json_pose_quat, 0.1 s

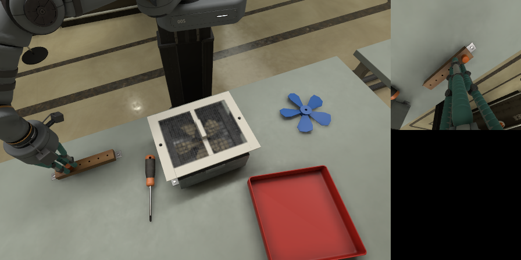R 489 -451 37, -1 0 -100, 20 -98 0, 17. Base. Camera 807 -63 687, -50 4 -86, 15 99 -4
{"arm": {"position": [0.489, -0.451, 0.037], "rotation": [0.002, 0.995, 0.103, -0.003], "gripper": 0.017}, "base": [0.000, 0.000, 0.000]}

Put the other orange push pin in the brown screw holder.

{"arm": {"rotation": [0.002, 0.994, 0.107, -0.003], "gripper": 0.034}}
